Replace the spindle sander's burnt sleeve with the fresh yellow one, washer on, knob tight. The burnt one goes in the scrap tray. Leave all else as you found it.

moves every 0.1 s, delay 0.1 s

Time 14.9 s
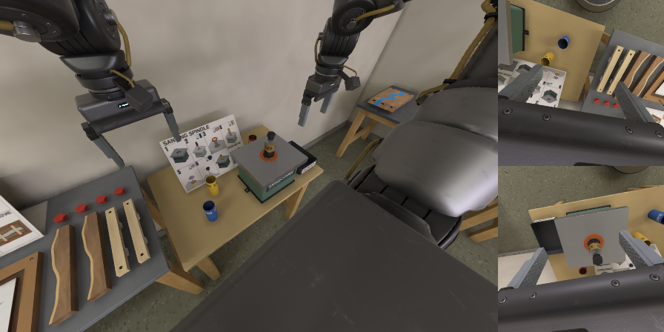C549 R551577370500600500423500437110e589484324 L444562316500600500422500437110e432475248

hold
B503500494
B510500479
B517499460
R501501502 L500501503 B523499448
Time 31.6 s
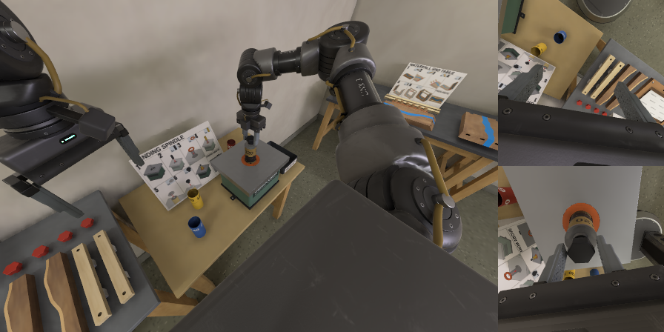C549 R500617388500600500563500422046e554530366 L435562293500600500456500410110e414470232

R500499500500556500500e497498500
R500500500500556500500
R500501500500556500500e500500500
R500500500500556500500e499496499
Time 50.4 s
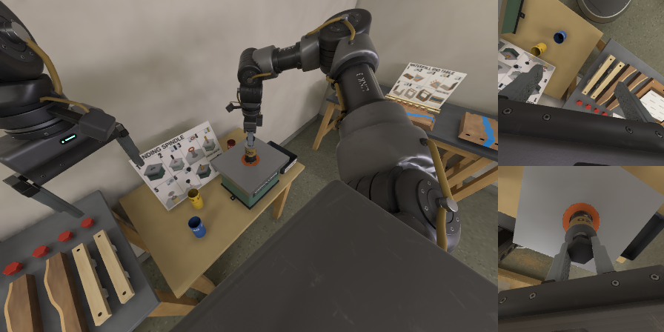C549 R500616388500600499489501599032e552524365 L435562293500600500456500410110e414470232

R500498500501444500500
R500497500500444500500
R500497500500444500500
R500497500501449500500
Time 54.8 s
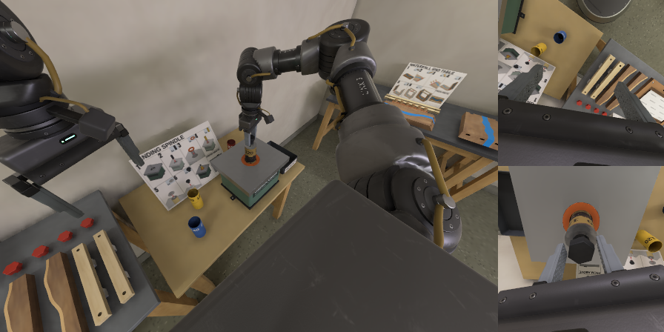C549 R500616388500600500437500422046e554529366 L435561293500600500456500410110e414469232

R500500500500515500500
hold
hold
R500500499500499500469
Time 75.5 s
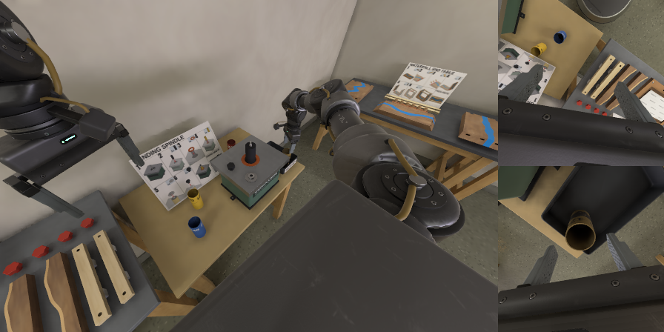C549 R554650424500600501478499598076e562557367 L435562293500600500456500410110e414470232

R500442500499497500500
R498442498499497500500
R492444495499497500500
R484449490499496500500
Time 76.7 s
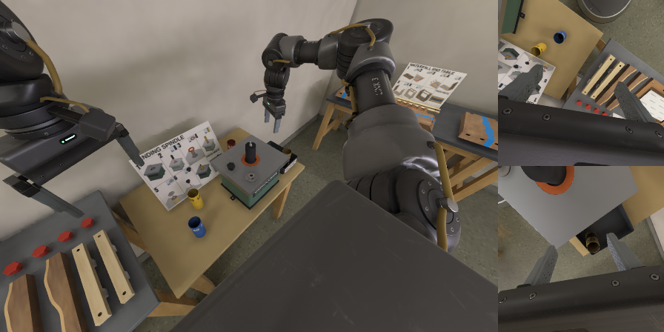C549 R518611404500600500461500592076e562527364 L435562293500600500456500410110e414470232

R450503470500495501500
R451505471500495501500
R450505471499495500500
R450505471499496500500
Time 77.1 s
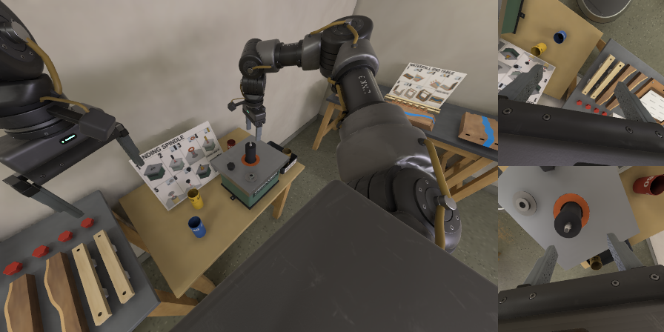C549 R495613390500600500454500589076e550527366 L435562293500600500456500410110e414470232

R450506470500496500500
R450506470500495501500e460499498
R450505471500494501500
R450505471500494500500
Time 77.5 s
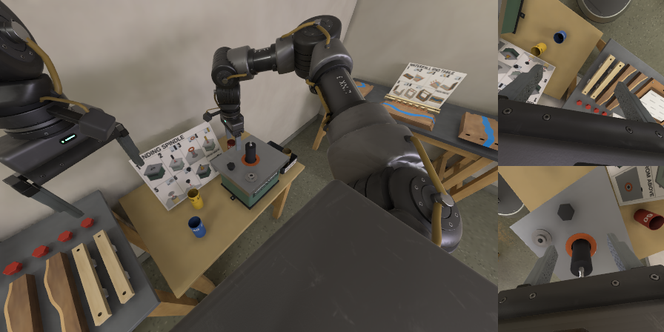C549 R477615380500600500449500586076e533526365 L435562293500600500456500410110e414470232

R451506471500495500500
R451508471500495501500
R452512472500494501500
R453517472500493500500
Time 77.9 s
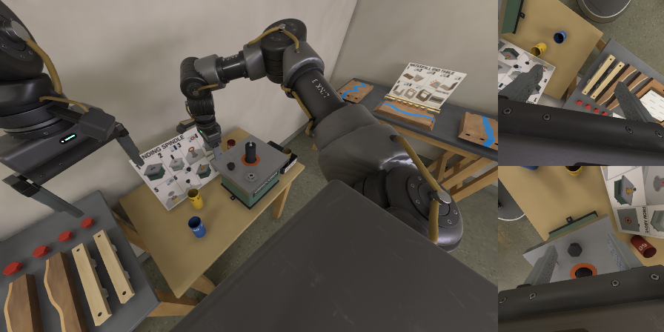C549 R456618368500600500442500582076e514529362 L435561293500600500456500410110e414470232

R455523473500493500500
R460530476500493500500
R464538479500493501500
R471545484500492501500
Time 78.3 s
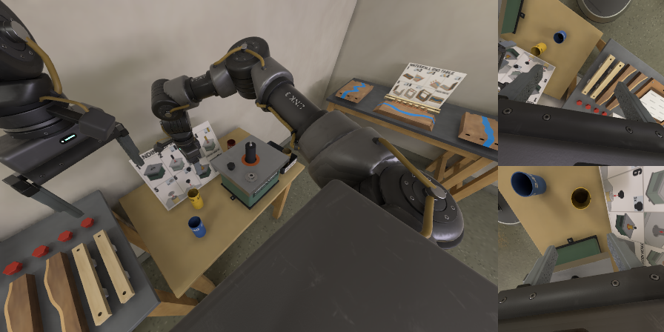C549 R439630358500600500434500575076e496538355 L435562293500600500456500410110e414470232

R479551488500492501500
R487552492500493500500
R493550496500494500500
R497541499501495501500
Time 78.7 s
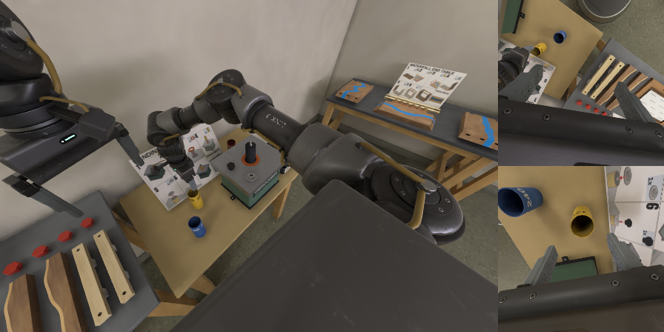C549 R432652354501600499427501568076e486553349 L435561293500600500456500410110e414470232

R499528500501496501500
R500515500
R501506500500499500500
hold
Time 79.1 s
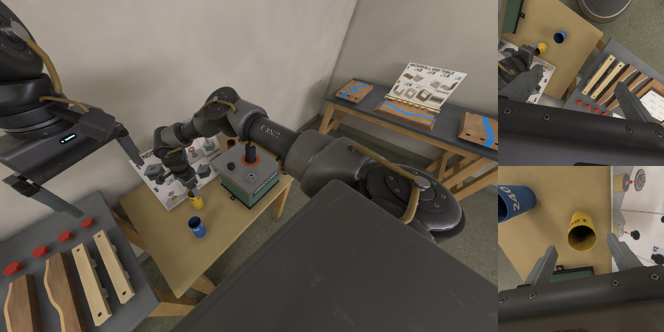C549 R432660354500600500424500565076e484558348 L435561293500600500456500410110e414470232

hold
hold
R500504501500500500497
R500510501
R501519501
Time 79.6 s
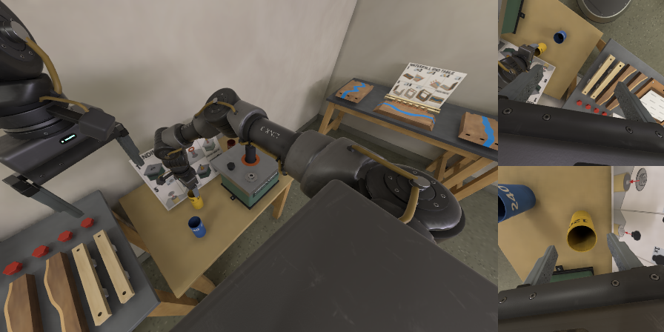C549 R432662355500600500424500565073e484560347 L435561293500600500456500410110e414470232

R500524502500500500497
R500527501
R500525501
R501520500
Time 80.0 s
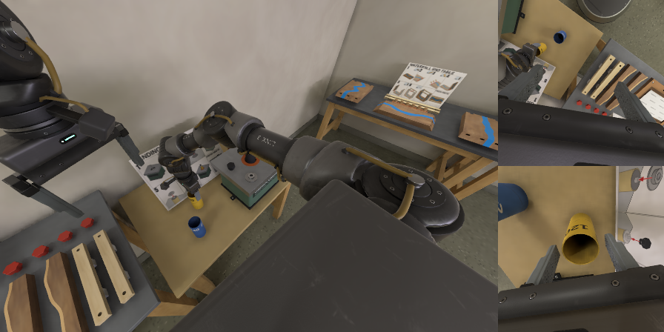C549 R432673355500600500424501565070e482568344 L435562293500600500456500410110e414470232

R500513500
R500507500
hold
hold
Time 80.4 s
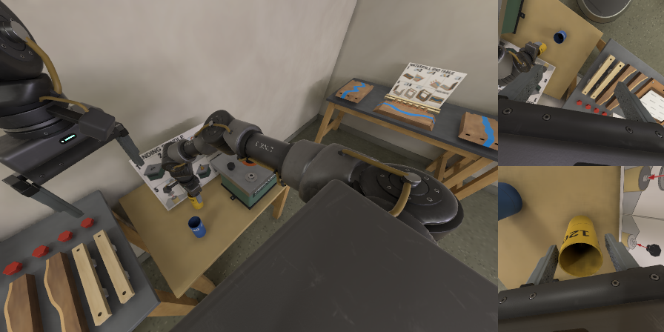C549 R432676355500600500424500565070e481571343 L435561293500600500456500410110e414470232

hold
R500499500500500501497
R500499500500500500496
hold
hold
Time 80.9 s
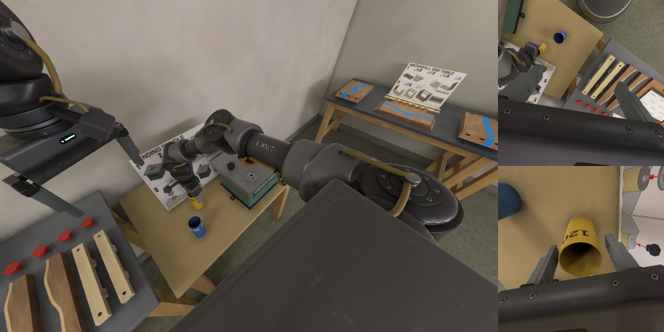C549 R432676355500600500424500565070e481571343 L435561293500600500456500410110e414470232

hold
hold
hold
R500500500500500501497
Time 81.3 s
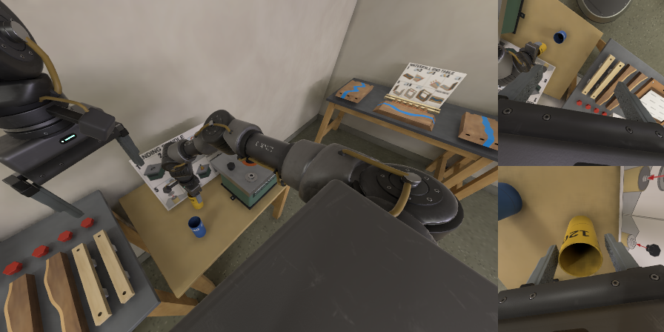C549 R432676355500600500424500565066e481571343 L435562293500600500456500410110e414470232

hold
R500500500500500500497
hold
R500500500500500500497
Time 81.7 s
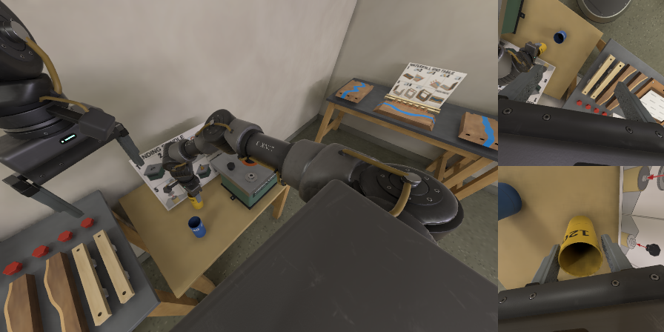C549 R432676355500600500424500565060e482571343 L435561293500600500456500410110e414470232

hold
R500500500500500500497
hold
R500500500500500500497
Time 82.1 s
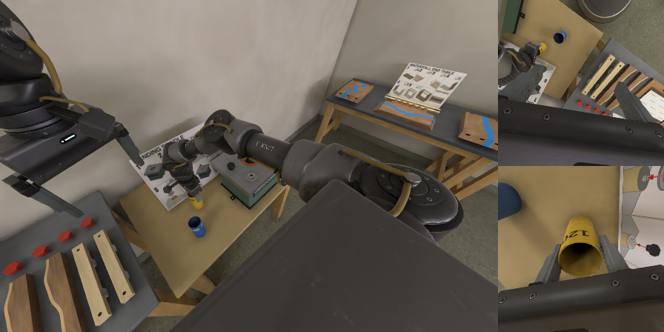C549 R432676355500600500424500565054e482571343 L435562293500600500456500410110e414470232

hold
R500500500500500500497
hold
hold
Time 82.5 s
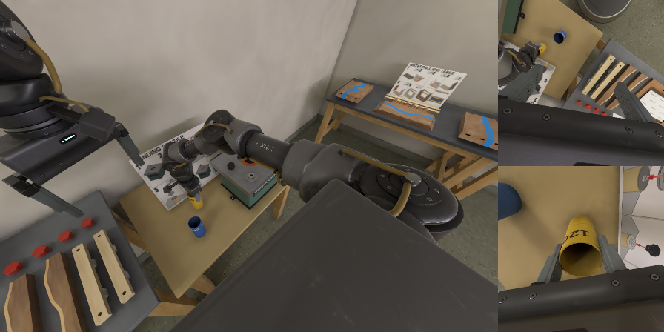C549 R432676355500600500424500565050e482571343 L435562293500600500456500410110e414470232

R500496500500500500496
R500490500500500500509
R500478500
R501466499500499500497
R500453500500499500509
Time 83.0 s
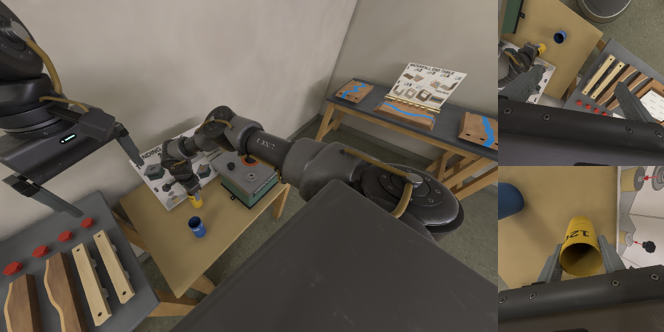C549 R432670355500600500424500565050e484564346 L435562293500600500456500410110e414470232

R501446500
R504443501500500499509
R510443504500499499500
R518446508
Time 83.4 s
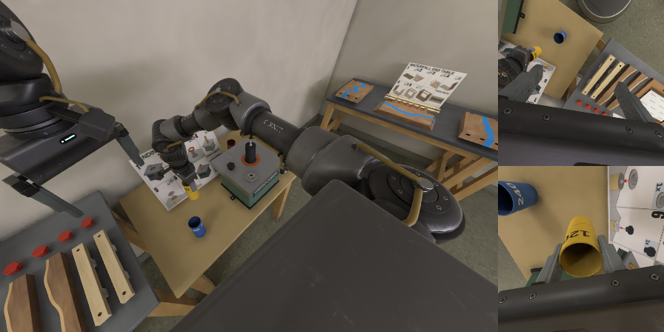C549 R433647356500600501423499564050e489547351 L435562293500600500456500410110e414470232

R525450512
R531454516
R536457518499499500500
R538460519
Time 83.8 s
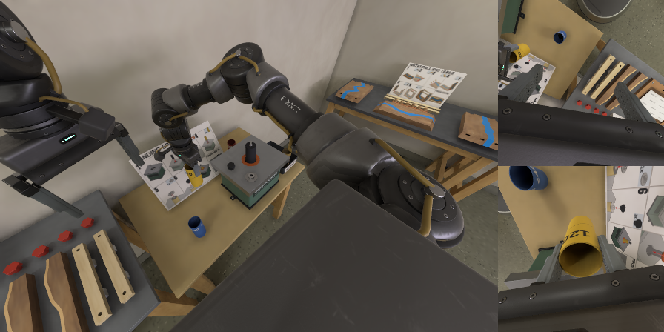C549 R446625362499600500423499563051e503532358 L435562293500600500456500410110e414470232

R540463520
R541465520
R543467521500499499500
R543467522e540472501
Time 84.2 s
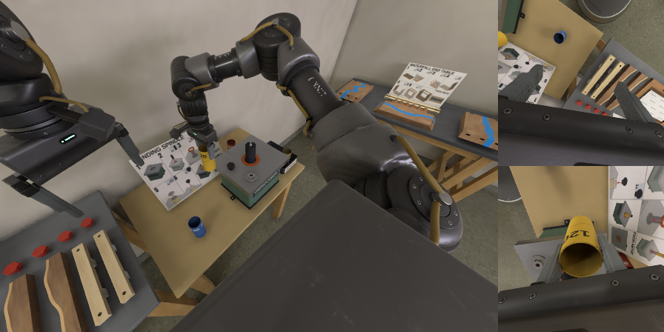C549 R461612369499600500422499563051e521522362 L435562293500600500456500410110e414470232

R543468522e540472498
R543467521
R543468520
R544468522500499499500e537479493
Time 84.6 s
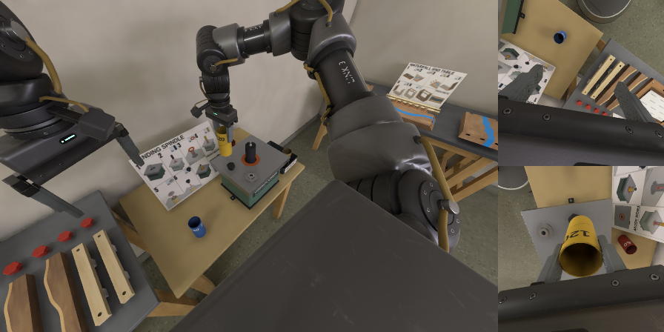C549 R479598378499600500422499562051e539512361 L435561293500600500456500410110e414470232

R544470523e533477490
R540483520e529487493
R533505516
R522520511
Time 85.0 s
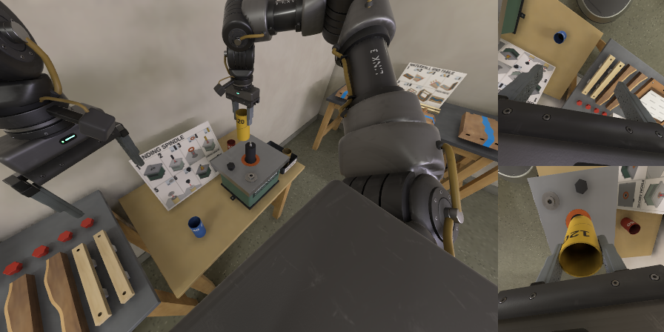C549 R498590387500600500421500561051e551508359 L435561293500600500456500410110e414470232

R510521506500499500500
R501514502
R499506500
hold
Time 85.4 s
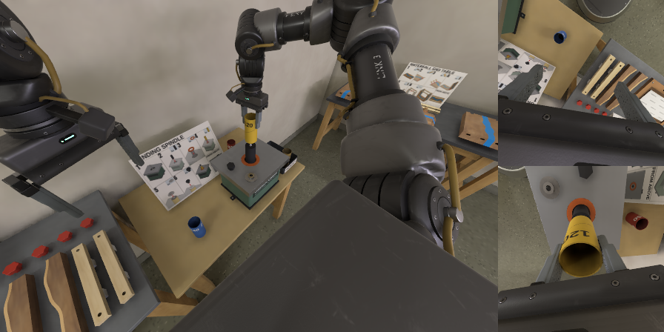C549 R500596388500600500420500561051e553511360 L435561293500600500456500410110e414469232

hold
hold
R498504501499500498500
R495508501497500495500
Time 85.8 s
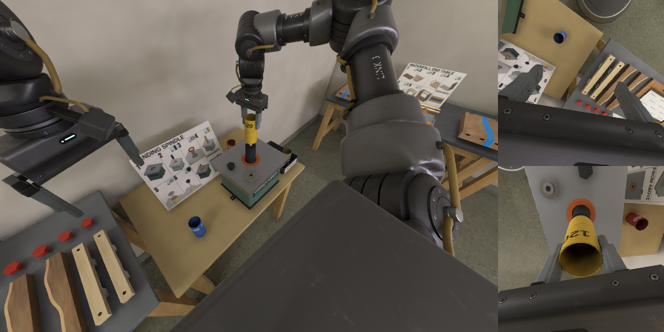C549 R500596389500600500420500561051e552512360 L435561293500600500456500410110e414470232

R494511502496500494500
R494511503496500494500
R496511503497500495500
R497509502497500495500
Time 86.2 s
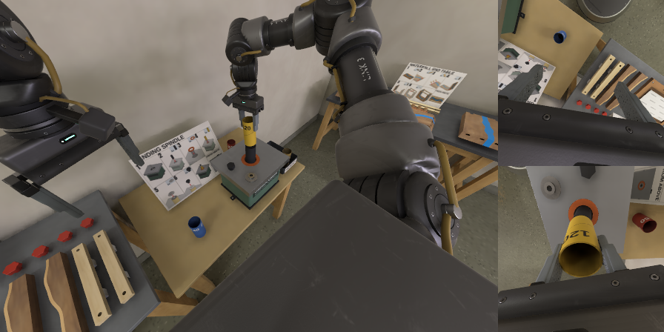C549 R498601390509599494421511560051e542514361 L435562293500600500456500410110e414470232

R499507501
R499504500
R500503500
hold
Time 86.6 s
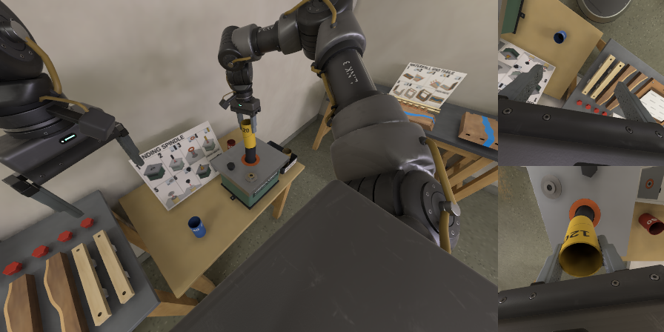C549 R498604390512599492421514560051e538515362 L435561293500600500456500410110e414470232

R501500499
R502500498
R503500498
R503500498500500501500
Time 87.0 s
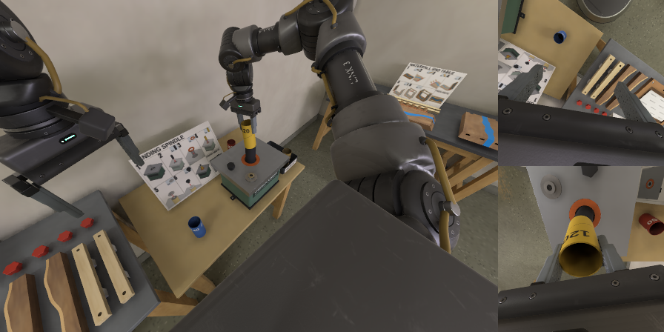C549 R498604390511599492421514560051e539515362 L435561293500600500456500410110e414470232

R503500498501501502500
R503500497502500503500
R503500497503500504500
R503501497503500504500
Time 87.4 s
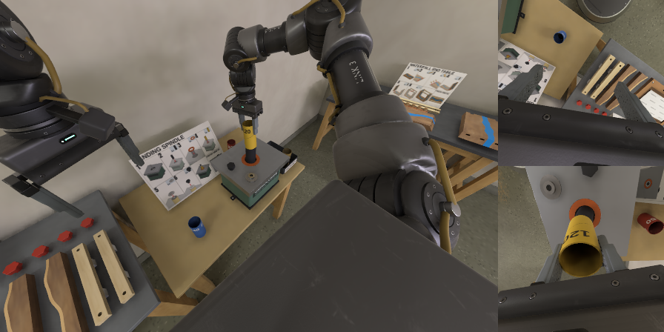C549 R499604389508600495421509560051e545515362 L435562293500600500456500410110e414470232

R503501498502500504500
R502502498502500503500
R501503498502500503500
R501505499502500502500
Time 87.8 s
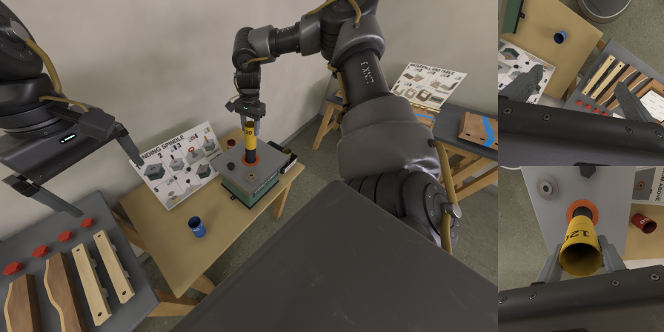C549 R500605388502600499421502561051e551516362 L435561293500600500456500410110e414470232

R501505500
R500505500
R499504500
hold
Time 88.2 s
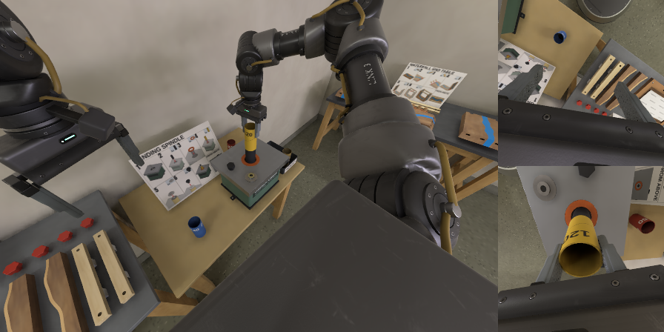C549 R500607388501600500421500561051e552517363 L435561293500600500456500410110e414470232

hold
hold
R500505499
R500513499
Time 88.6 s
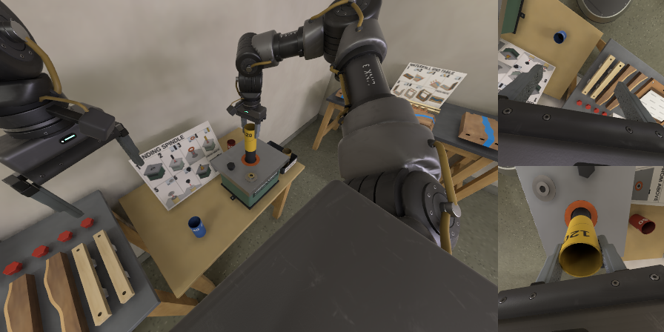C549 R500608388501600500421500561051e552518363 L435561293500600500456500410110e414470232

R500524500e500517506
R500533500e500525508
R500538500
R500537500
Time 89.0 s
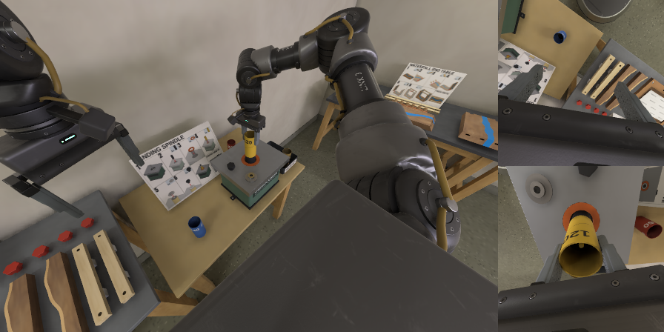C549 R500620388501600500421501561051e551526365 L435562293500600500456500410110e414470232

R501531500e500525506
R500523500e501523505
R500517500e500515503
R500512500e498507501
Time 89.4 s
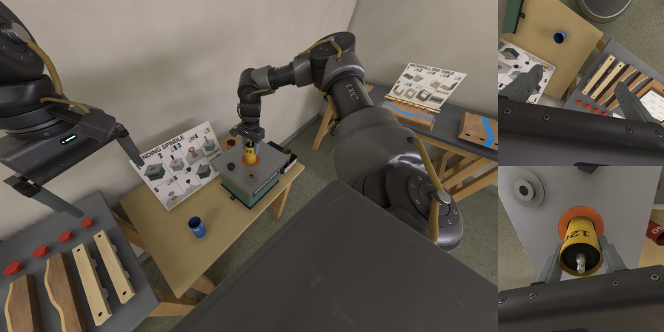C549 R500632388501600500421500561051e550536368 L435562293500600500456500410110e414470232

R500506499
R500502499500500500509
hold
hold
hold
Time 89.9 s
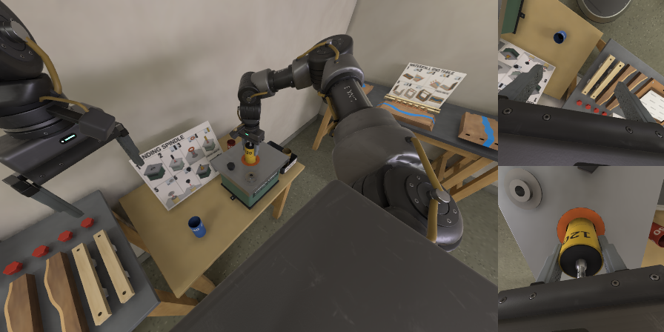C549 R500632388500600500421500561051e550536368 L435561293500600500456500410110e414470232

hold
R500500500
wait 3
R500500500500500500517
hold
hold
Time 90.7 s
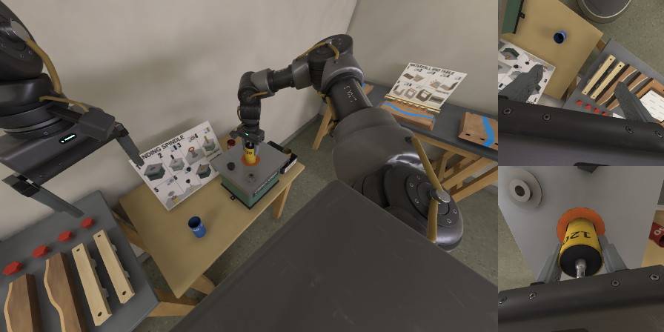C549 R500632388500600500421500561052e550536368 L435561293500600500456500410110e414470232

hold
hold
hold
R500497500
R500492499
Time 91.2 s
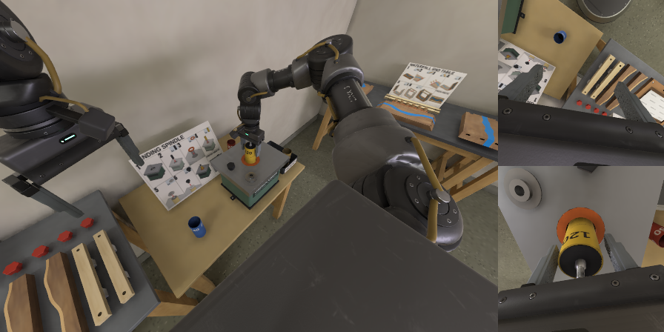C549 R500632388501600500421500561068e550535368 L435561293500600500456500410110e414470232

R500482499
R500468499
R500456496
R500452489
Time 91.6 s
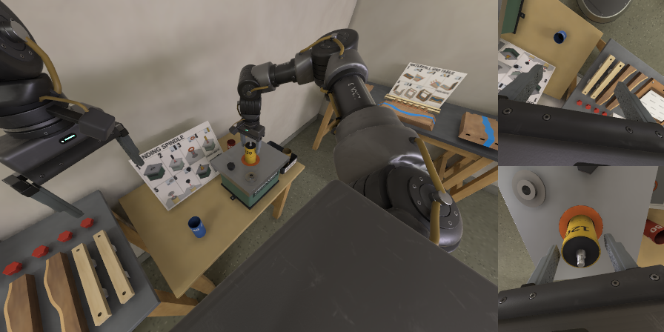C549 R500620388500600500421500561068e553529366 L435562293500600500456500410110e414470232

R500459476
R500477459
R500497449
R500513448e503504501
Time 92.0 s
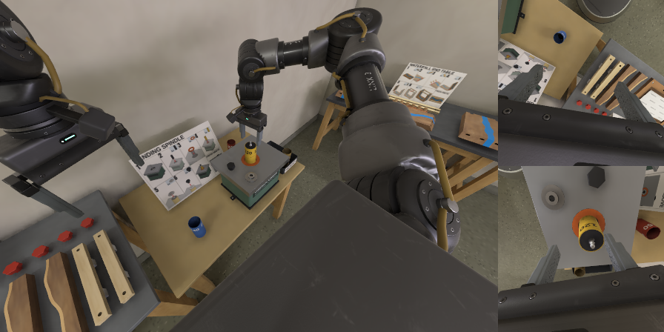C549 R500610373500600501421500561068e557523364 L435561293500600500456500410110e414470232

R500525458499500501500e499510503
R500538476e493518505
R500542490
R500532498
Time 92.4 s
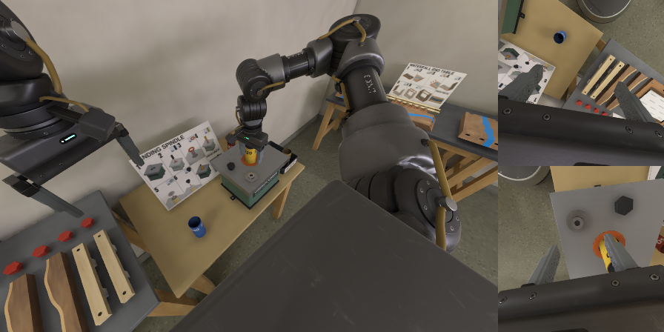C549 R500621362500600500421500561068e555529366 L435561293500600500456500410110e414470232

R500519500
R500508499
hold
hold
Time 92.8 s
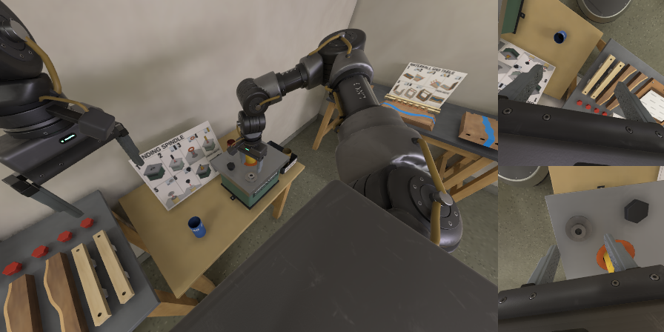C549 R500628361500600500421500561068e555533366 L435561293500600500456500410110e414470232

hold
R500504500500500500497
R501510500
R502517499
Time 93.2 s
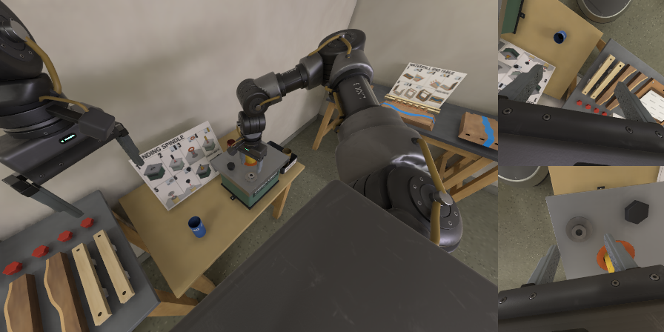C549 R500629361500600500421500561065e554534367 L435561293500600500456500410110e414470232

R502522498500500499497
R501524498
R500523499500500500497
R500519500
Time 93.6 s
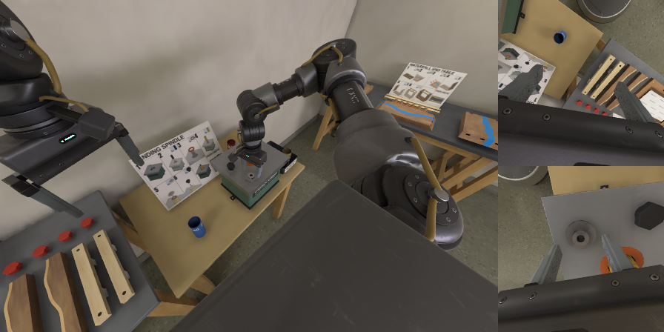C549 R500638361501600500421501561059e552540368 L435561293500600500456500410110e414470232

R500513500500500501497
R500506500
R501502499500500500497
R500500499
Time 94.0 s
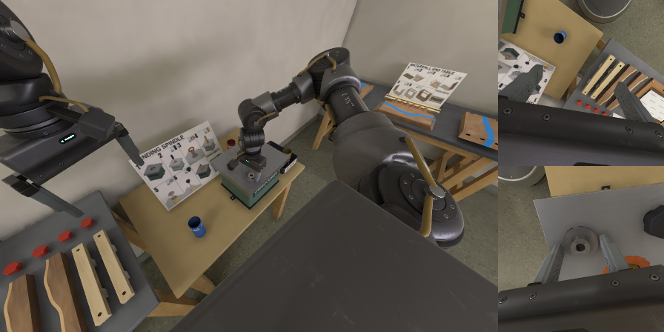C549 R500643361500600500421500561053e552542368 L435561293500600500456500410110e414470232

R500500499500500500497
R500500500
R500500500500500500465
hold
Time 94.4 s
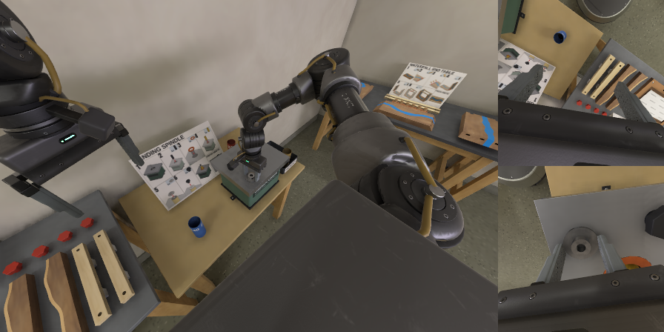C549 R501643361500600500421500561043e552542368 L435561293500600500456500410110e414470232

hold
hold
R500498500
R500493500
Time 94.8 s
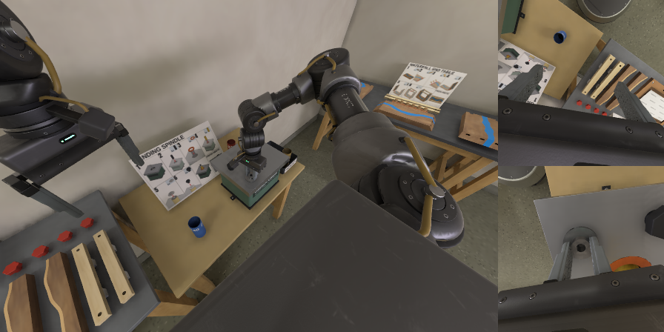C549 R501643361500600500421500561027e552542368 L435561293500600500456500410110e414470232

R500485500
R500472499e503480497
R499460500
R499451499
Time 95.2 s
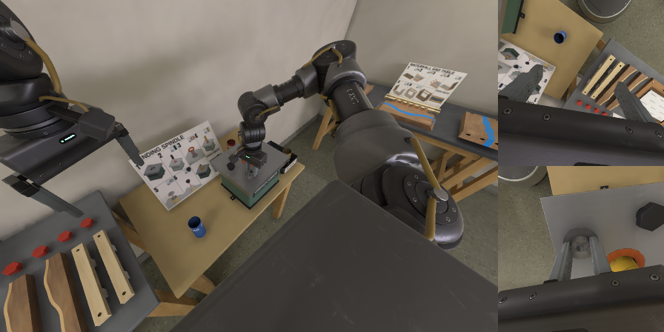C549 R501632361500600500421500561027e554535367 L435561293500600500456500410110e414470232

R499446500
R500445502
R500450509e507469490
R500464525e502470490
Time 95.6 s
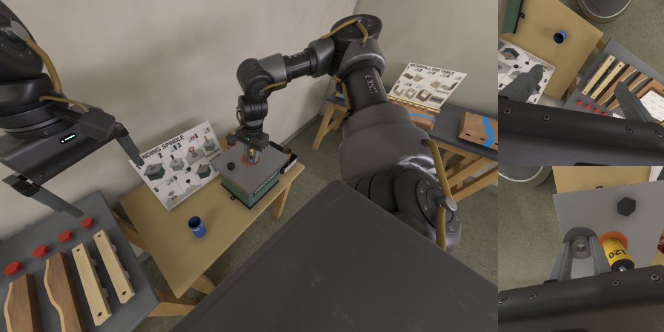C549 R500610362500600500421500561027e558523364 L435561293500600500456500410110e414470232

R499479542e497481494
R498491552e492494499
R498500552
R499513540
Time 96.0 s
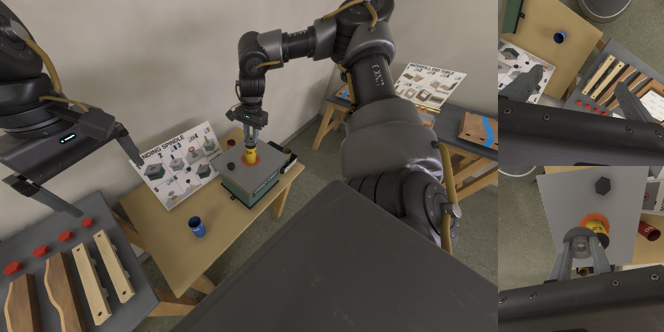C549 R500605381500600499421501561027e555518362 L435561293500600500456500410110e414470232

R500522527
R500523512
R500520503
R500517499
